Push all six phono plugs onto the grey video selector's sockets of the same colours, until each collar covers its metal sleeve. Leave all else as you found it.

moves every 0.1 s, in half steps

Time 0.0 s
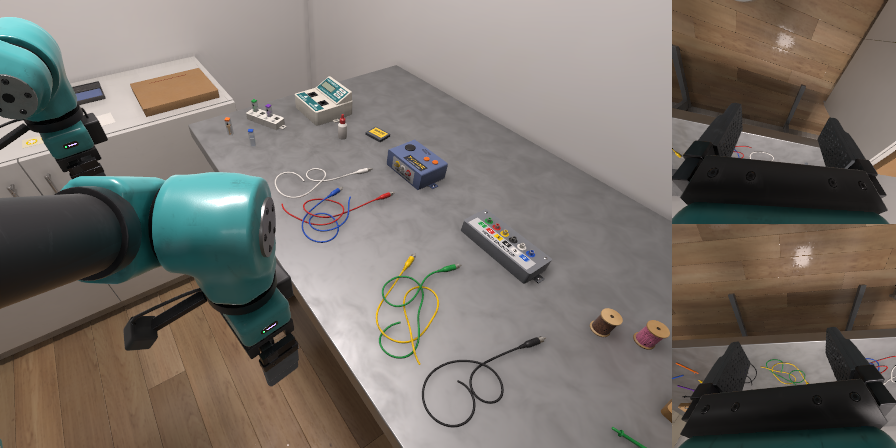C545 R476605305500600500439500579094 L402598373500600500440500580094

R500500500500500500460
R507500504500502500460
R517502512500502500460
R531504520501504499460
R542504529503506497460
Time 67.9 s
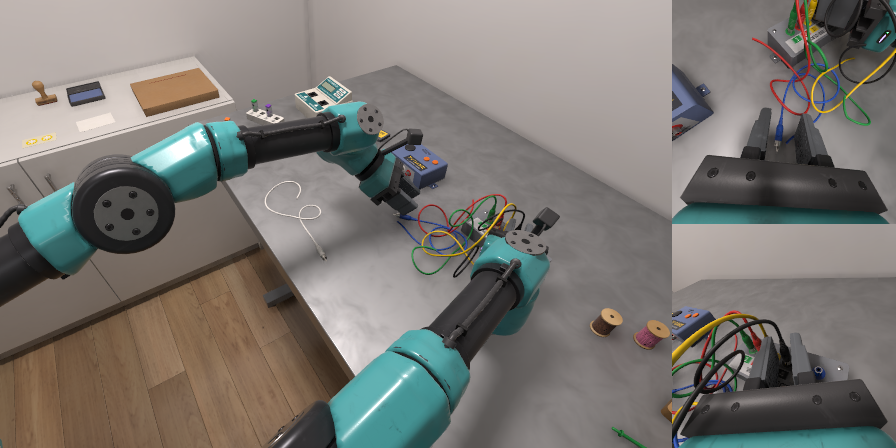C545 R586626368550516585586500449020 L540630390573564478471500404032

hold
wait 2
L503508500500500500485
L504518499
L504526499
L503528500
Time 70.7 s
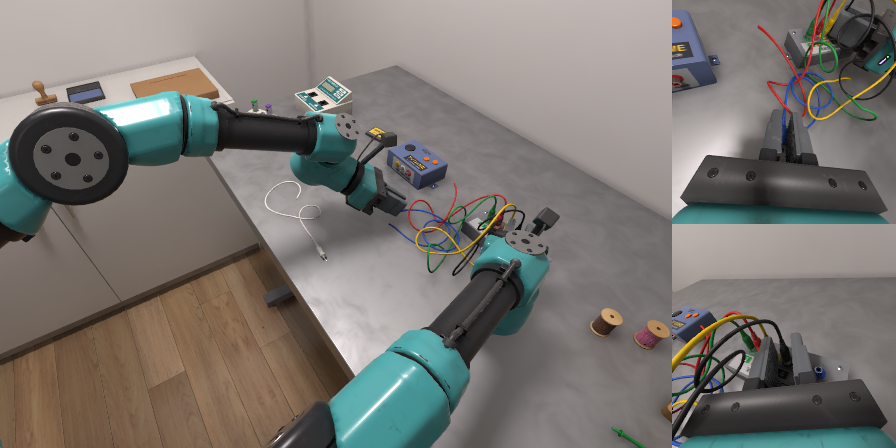C545 R586626368550516585586500449020 L534630389584554493500487401009

L471484484490464496500
L472486480492464497500
L472492477493462498500
L473498476494462500500
L476500473496462501500
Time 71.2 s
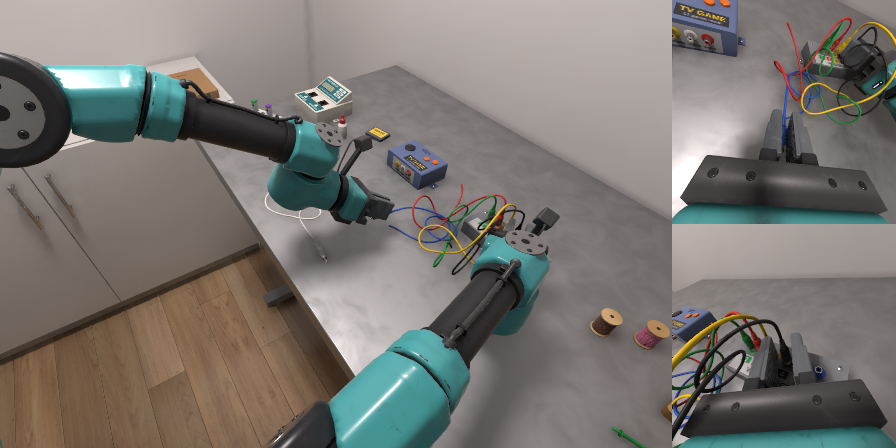C545 R586626368550516585586500449020 L526627384583552519534480408009

L476502473496462504500
L478506469497464506500
L479510467498464507500
L484512466500462508500
L486512466501462510500
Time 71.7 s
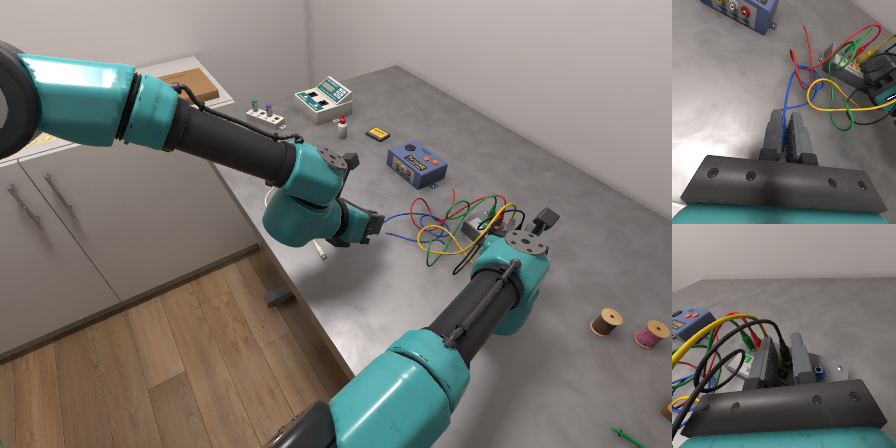C545 R586626368550516585586500449020 L521629376571556543562480424009

L488514467501462510500
L491516467501462510500
L492516466501462510500
L493516467501464510500
L493516467500464511500
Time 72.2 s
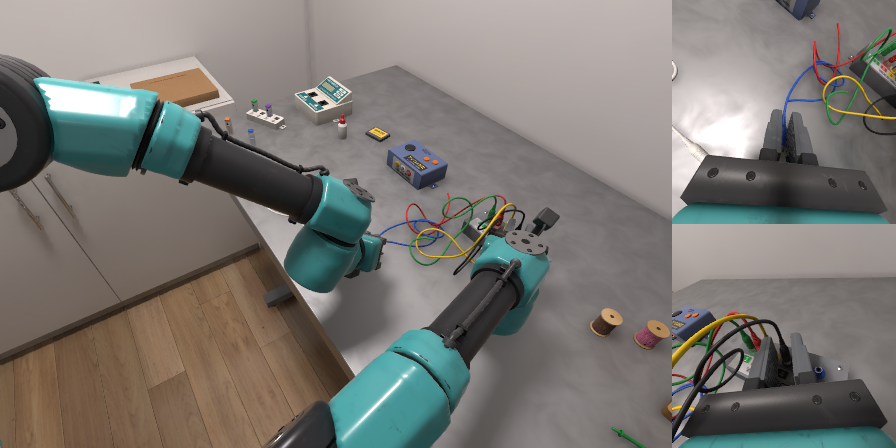C545 R586626368550516585586500449020 L517633366543561567588489453009

L495516469500464511500
L496516473500464511500
L496514476500464511500
L496510482500468508500
L497508486500474506500
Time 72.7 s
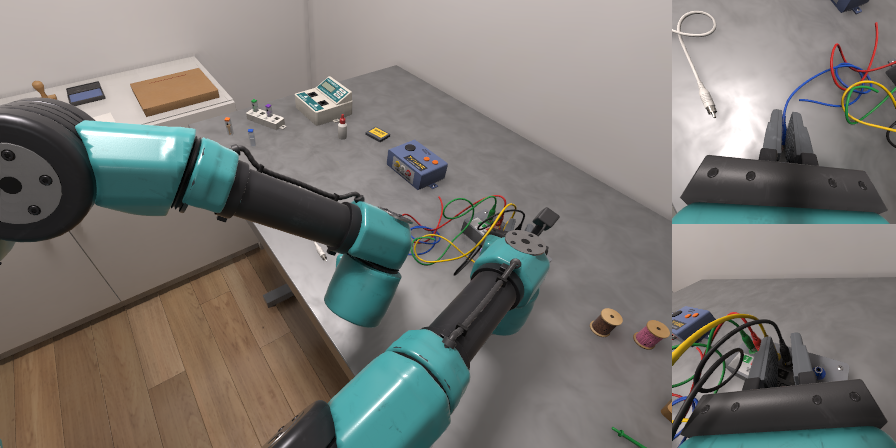C545 R586626368550516585586500449020 L516637359513564576599498485009

L499506490499482504500
L500504494
L500502497500496500540
L500500500500498500540
L500500500500500500540
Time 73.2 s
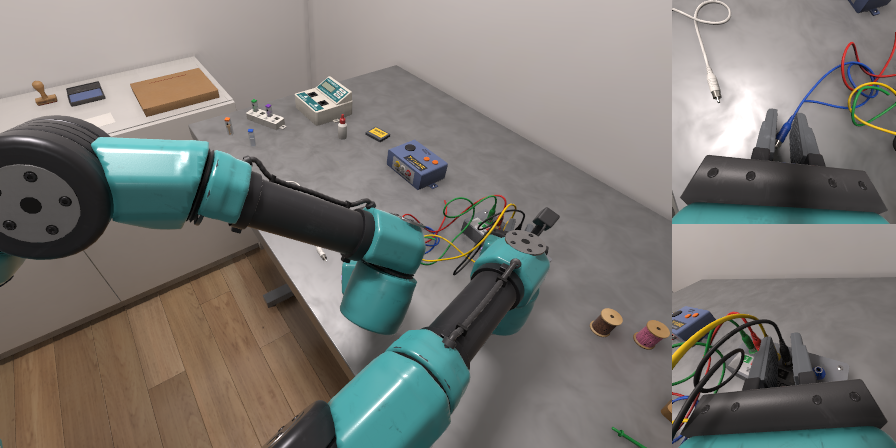C545 R586626368550516585586500449020 L516638357505564576600500494024

L499500501500500500532
hold
hold
hold
hold
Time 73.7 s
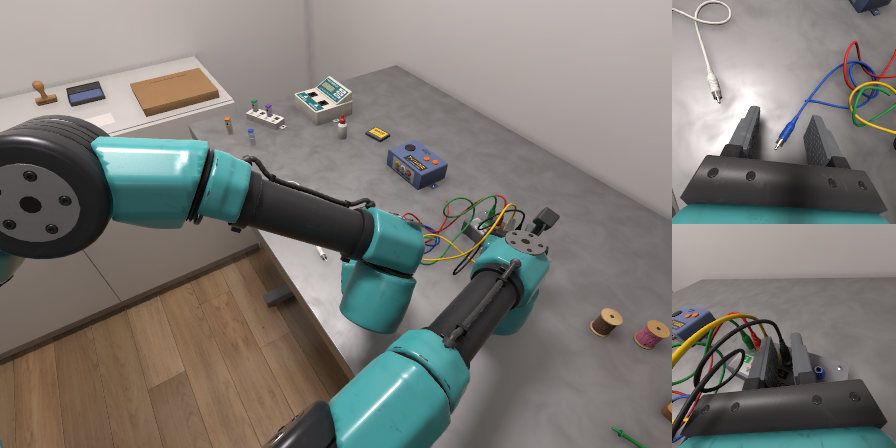C545 R586626368550516585586500449020 L516638358505564576600500494056

hold
hold
hold
hold
hold
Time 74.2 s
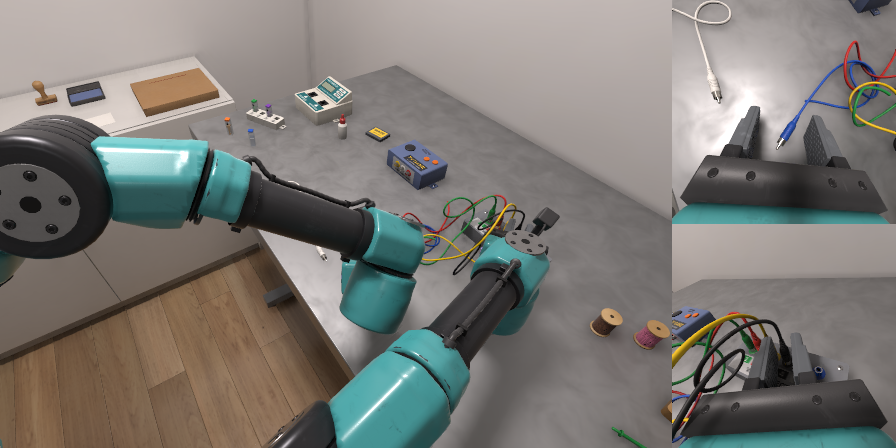C545 R586626368550516585586500449020 L516638358505564576600500494056

hold
L504498501500514500464
L508498503500530500500
L508498503500536500500
L508500503500534500500
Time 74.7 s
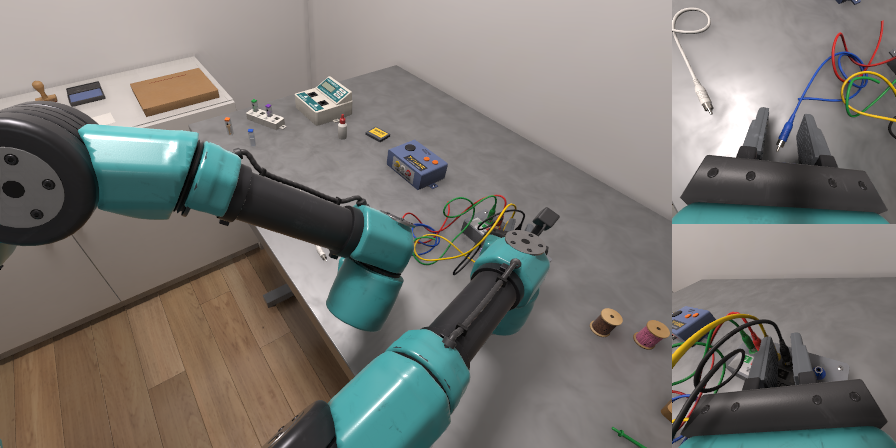C545 R586626368550516585586500449020 L517637358518564574597500476032

L507500502500534500500
L507502502500532500500
L506502500500518500500
L501502499500506500500
hold
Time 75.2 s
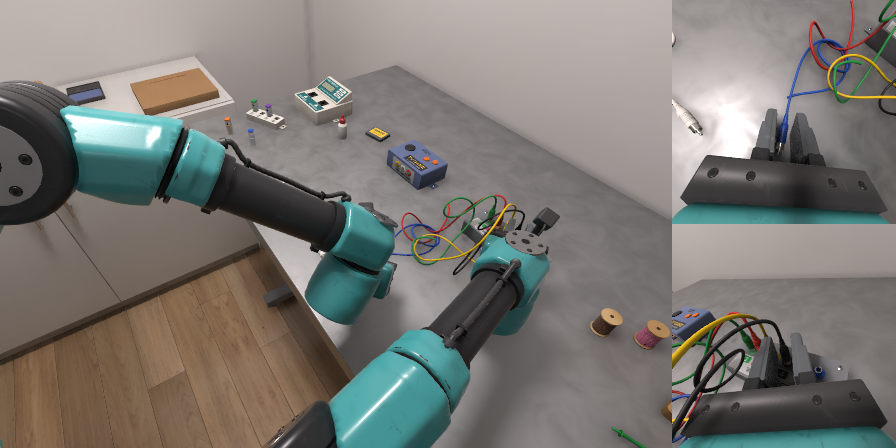C545 R586626368550516585586500449020 L519638358533564569590500456020

L500498500500500500480
hold
hold
hold
hold
L504496493
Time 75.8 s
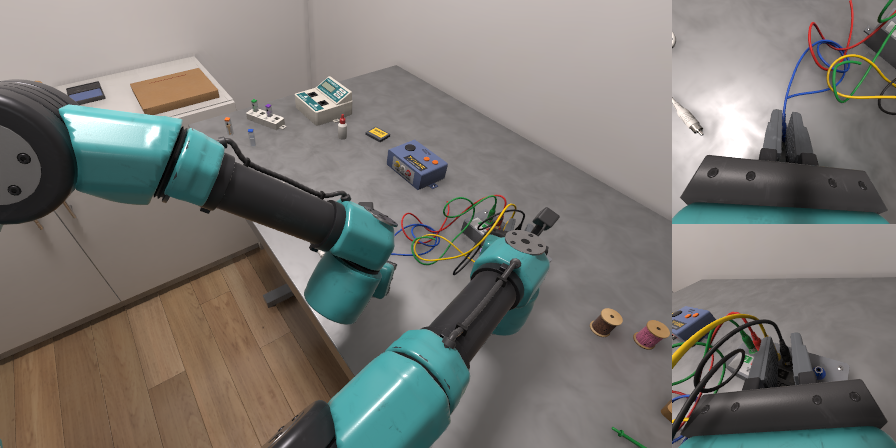C545 R586626368550516585586500449020 L519638358533564569590500456009

L509492483
L515490472
L519494468
L519502468
L515510472
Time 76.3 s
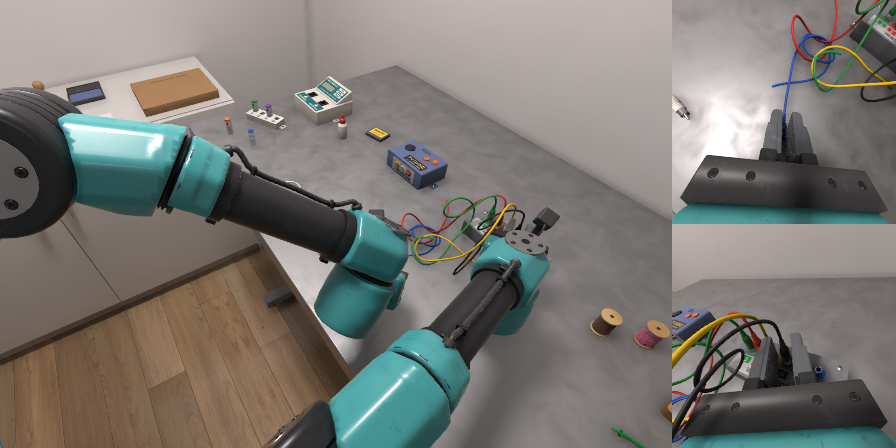C545 R586626368550516585586500449020 L522636351533564569590500456009

L510510482
L506506492500500500531
hold
hold
hold
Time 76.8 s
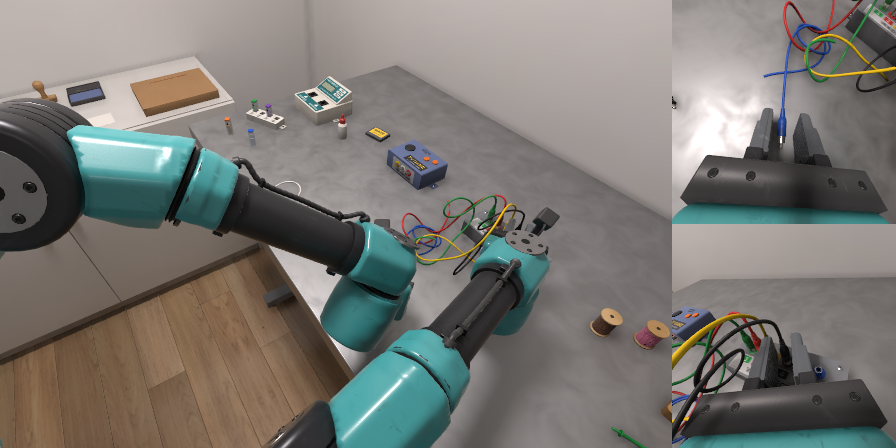C545 R586626368550516585586500449020 L524638349533564569590500456033

hold
hold
hold
hold
hold
